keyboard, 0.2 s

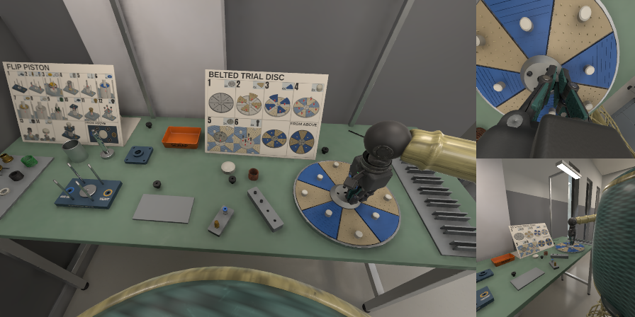R 353 549 365, 12 99 3, 23 0 -97, 8. Base. Head 17 47. Camera 605, 0 73 69, 100 0 0

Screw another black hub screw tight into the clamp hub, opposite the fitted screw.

> s1 e4 x8
